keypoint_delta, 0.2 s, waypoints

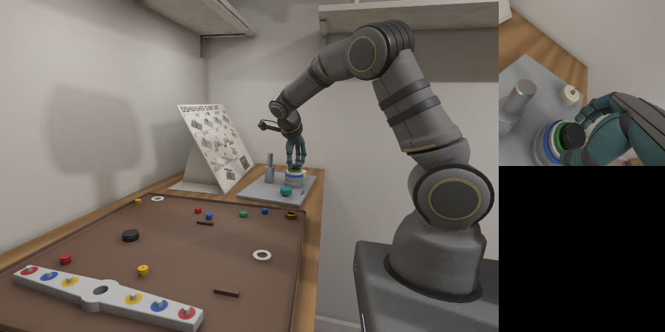R 151 197 869, 0 100 0, 64 0 77, 41, tips 12 13 104, 20 66 105, 6 66 105. Base. Camera 283, 1 23 97, 100 -3 0

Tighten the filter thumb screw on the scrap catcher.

R499500500532500492471500509t500500500i500499500m500499500 B500500500
